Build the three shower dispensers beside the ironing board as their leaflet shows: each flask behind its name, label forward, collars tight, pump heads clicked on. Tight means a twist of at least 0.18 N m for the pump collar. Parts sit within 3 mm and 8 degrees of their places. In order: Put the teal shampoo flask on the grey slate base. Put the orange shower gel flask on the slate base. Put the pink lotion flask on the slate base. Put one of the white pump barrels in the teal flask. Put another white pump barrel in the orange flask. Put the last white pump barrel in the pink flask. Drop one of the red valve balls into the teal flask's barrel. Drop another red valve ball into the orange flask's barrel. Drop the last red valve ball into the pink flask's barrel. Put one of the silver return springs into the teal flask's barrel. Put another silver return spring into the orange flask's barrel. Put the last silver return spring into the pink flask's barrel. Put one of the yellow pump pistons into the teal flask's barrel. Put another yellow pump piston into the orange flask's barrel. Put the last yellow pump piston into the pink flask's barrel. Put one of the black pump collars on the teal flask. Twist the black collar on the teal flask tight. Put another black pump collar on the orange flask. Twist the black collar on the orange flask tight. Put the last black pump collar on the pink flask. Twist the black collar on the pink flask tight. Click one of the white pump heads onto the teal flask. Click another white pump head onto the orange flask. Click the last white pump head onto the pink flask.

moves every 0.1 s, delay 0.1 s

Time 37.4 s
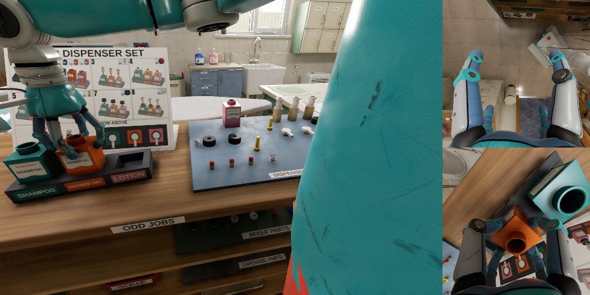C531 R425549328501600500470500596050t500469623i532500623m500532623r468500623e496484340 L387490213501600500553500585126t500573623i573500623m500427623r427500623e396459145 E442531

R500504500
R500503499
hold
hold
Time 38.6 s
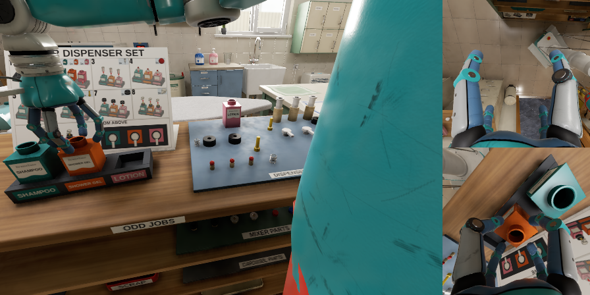C531 R428537330500600500471500596062t500462623i537500623m500538623r462500623e498479343 L387490213501600500553500585126t500573623i573500623m500427623r427500623e396459145 E442531

R538466519m500502500
R550480524500501500500
R555488529499502500500t500499500
R555490531499502500500
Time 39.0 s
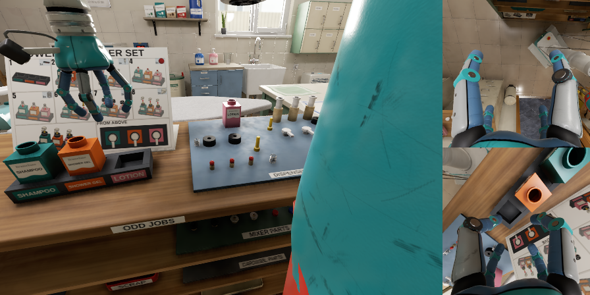C531 R446529339500600500473499596065t500461623i539500623m500539623r461500623e517472354 L387490213501600500553500585126t500573623i573500623m500427623r427500623e396459145 E442531

R554490532500502499500
R552489534500502499500
R550491537500502500500e552483505
R549493540500502500500
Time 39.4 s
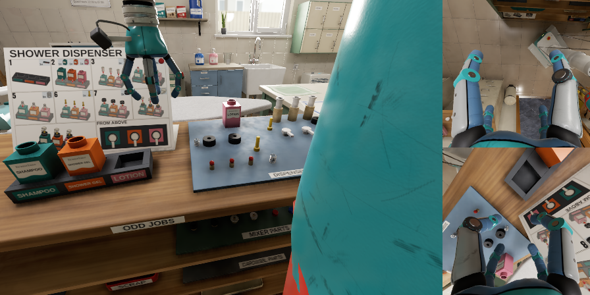C531 R469525354500600500475500597065t500460623i539500623m500539623r461500623e541466359 L387490213501600500553500585126t500573623i573500623m500427623r427500623e396459145 E442531

R547495542500503499500
R545498543
R544502545500502500500
R542505547500502500500
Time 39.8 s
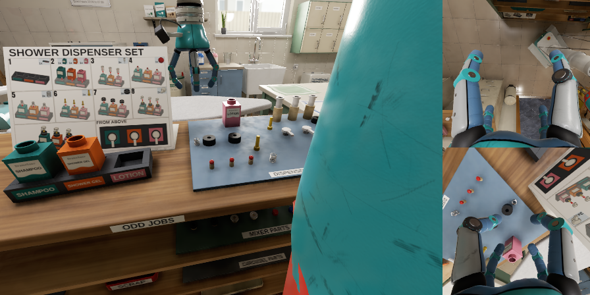C531 R488525373500600500479500598065t500460623i539500623m500539623r461500623e559462357 L387489213501600500553500585126t500573623i573500623m500427623r427500623e396459146 E442531

R539510548500502500500
R536514548500502500500
R533517545500502500500
R529518541
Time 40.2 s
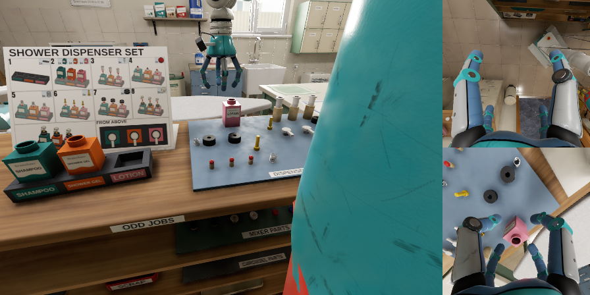C531 R504531394500600500482500598065t500460623i539500623m500539623r461500623e564463356 L387489213501600500553500585126t500573623i573500623m500427623r427500623e396459146 E442531

R521518529
R512517517
R506510508
R502503502
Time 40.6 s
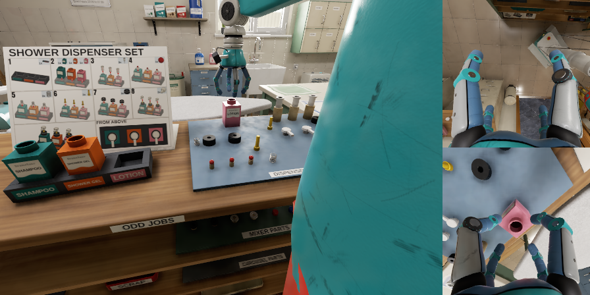C531 R510538403500600500482500598065t500460623i539500623m500539623r461500623e563467357 L387489213501600500553500585126t500573623i573500623m500427623r427500623e396459145 E442531

hold
hold
R500499499500501500500
hold
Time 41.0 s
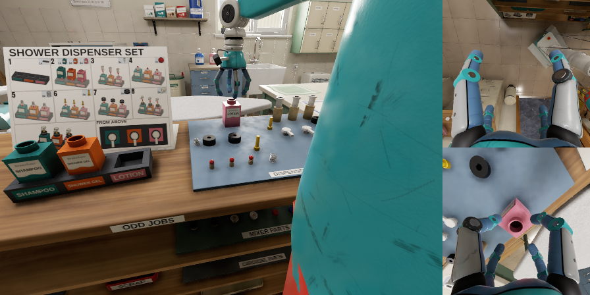C531 R510538403500600500483500598065t500460623i539500623m500539623r461500623e563467357 L387489213501600500553500585126t500573623i573500623m500427623r427500623e396459146 E442531

R500505499500499500500t500496500i505500500m500505500r496500500e497499501
R500515498500498500500
R500522498m500504500
R501524499500499500500
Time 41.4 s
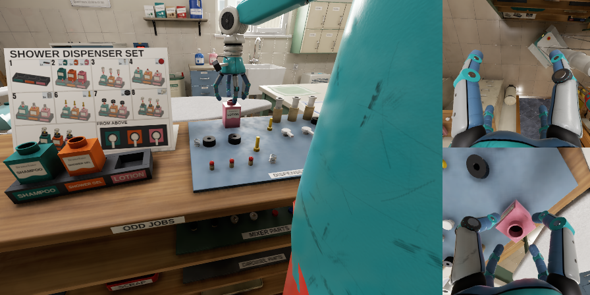C531 R510545403500600500481500598073t500457623i543500623m500543623r457500623e562469357 L387490213501600500553500585126t500573623i573500623m500427623r427500623e396459145 E442531

R500517500
R500507499
R501500499
hold
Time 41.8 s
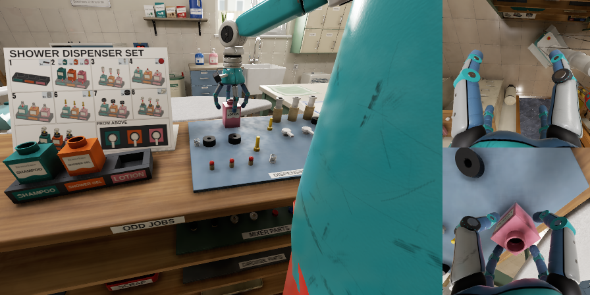C531 R510550403500600500480500598073t500457623i544500623m500544623r457500623e561471358 L387490213501600500553500585126t500573623i573500623m500427623r427500623e396459145 E442531

hold
hold
hold
hold
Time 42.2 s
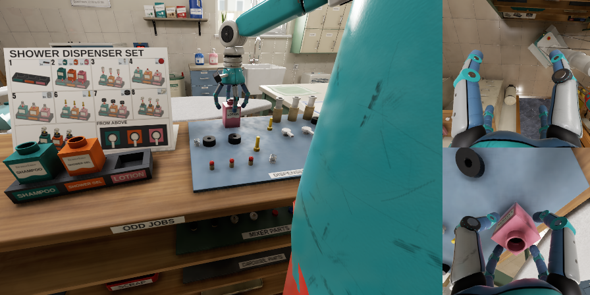C531 R510550403500600500480500598073t500457623i544500623m500544623r457500623e561471358 L387490213501600500553500585126t500573623i573500623m500427623r427500623e396459145 E442531

R500498500
hold
hold
hold
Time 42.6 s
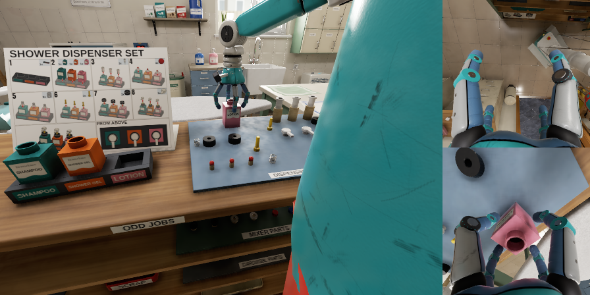C531 R510550403500600500480500598073t500457623i544500623m500544623r457500623e561471358 L387490213501600500553500585126t500573623i573500623m500427623r427500623e396459145 E442531

R501499500t500505500i495500500m500495500r505500500
hold
R502499499t500505500i495500500m500495500r505500500
R501499499t500505500i495500500m500495500r505500500
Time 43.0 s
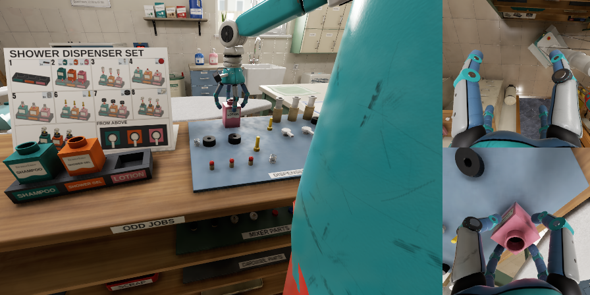C531 R510550403500600500480500598065t500461623i539500623m500540623r461500623e561471358 L387490213501600500553500585126t500573623i573500623m500427623r427500623e396459145 E442531

Rt500505500i495500500m500495500r505500500
Rt500505500i495500500m500495500r505500500
Rt500505500i495500500m500495500r505500500
Rt500505500i495500500m500495500r505500500
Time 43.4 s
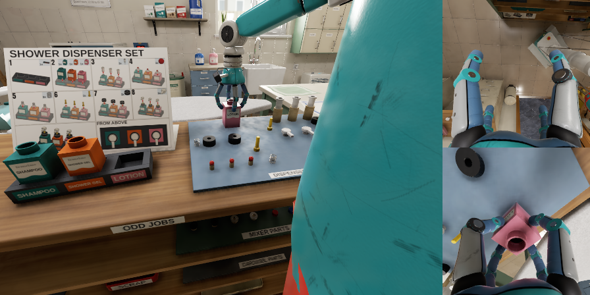C531 R510550403500600500480500598054t500467623i534500623m500535623r466500623e561471358 L387490213501600500553500585126t500573623i573500623m500427623r427500623e396459145 E442531

Rt500499500i498500500m500499500r501500500
Rt500506498i491500497m500490497r510500497
Rt500513495i481500493m500480493r519500493
Rt500519494i474500490m500474490r526500490
R500492497i476500491
R498481493t500517494i476500491
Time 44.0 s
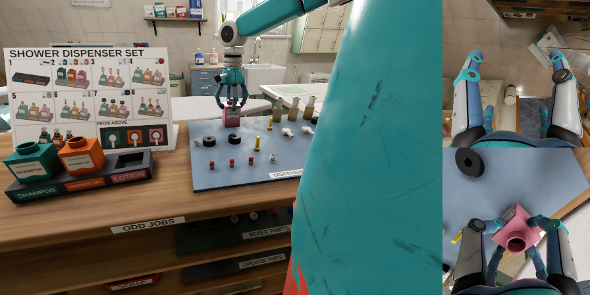C531 R510550403500600500480500598050t500469623i532500623m500532623r468500623e562471358 L387490213501600500553500585126t500573623i573500623m500427623r427500623e396459145 E442531

R493474483
R485475468501499500500
R479479456
R474484449500498500500
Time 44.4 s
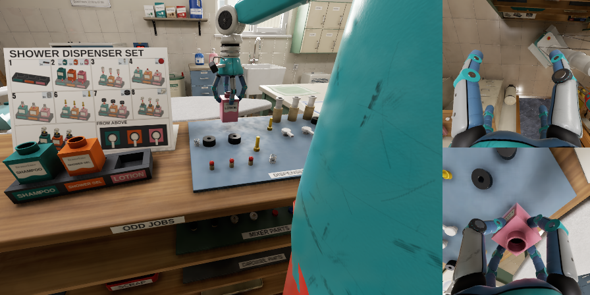C531 R505540392500600501479499598050t500469623i532500623m500532623r468500623e565465356 L387490213501600500553500585126t500573623i573500623m500427623r427500623e396459145 E442531

R470486448
R467487449499498500500
R465487452499498500500e478502505
R462486454500498500500e472501505
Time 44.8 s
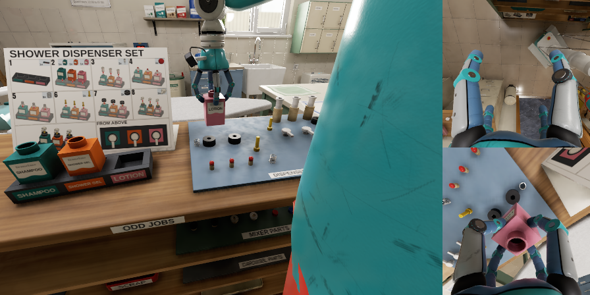C531 R492535370500600500477500597050t500469623i532500623m500532623r468500623e560465358 L387490213501600500553500585126t500573623i573500623m500427623r427500623e396459145 E442531

R459486456500498500500
R458486459499497500500
R455485462
R453485464500498500500
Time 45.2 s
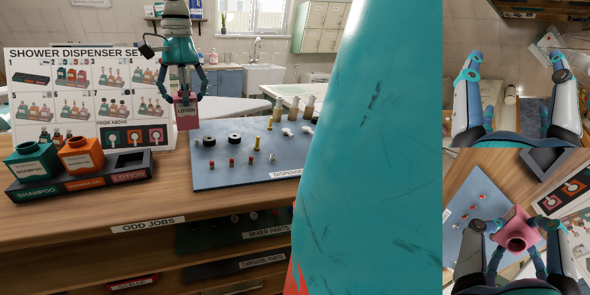C531 R474529352500600500473500596050t500469623i532500623m500532623r468500623e542467359 L387490213501600500553500585126t500573623i573500623m500427623r427500623e396459145 E442531

R451487466500498500500
R450491468500498501500
R457505474
R471525483
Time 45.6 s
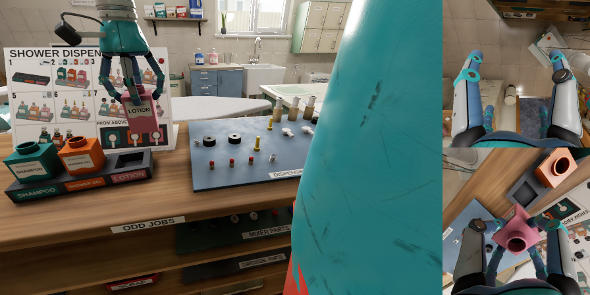C531 R452525338500600500471500596050t500469623i532500623m500532623r468500623e520471355 L387490213501600500553500585126t500573623i573500623m500427623r427500623e396459145 E442531

R485535491
R495532497e491515496
R500521499e496509498
R501508499e501504500
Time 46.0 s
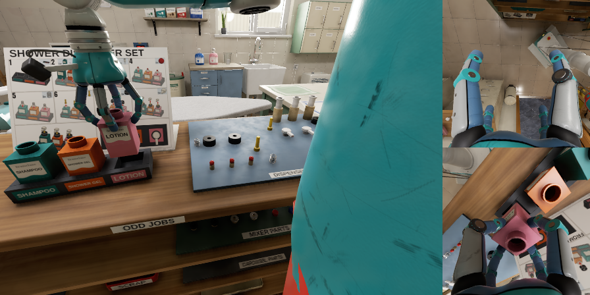C531 R446539334500600500471500596050t500469623i532500623m500532623r468500623e515477353 L387490213501600500553500585126t500573623i573500623m500427623r427500623e396459145 E442531

hold
hold
R501498500
R502499500501500502500
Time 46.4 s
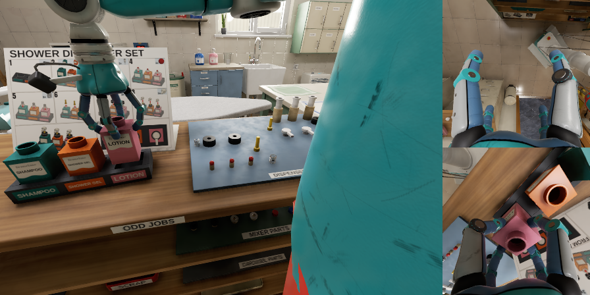C531 R446540334500600500471500596050t500469623i532500623m500532623r468500623e516478353 L387490213501600500553500585126t500573623i573500623m500427623r427500623e396459145 E442531

R504501499503500505500
R505502498504500507500
R506503498504500506500
R505503498503500505500
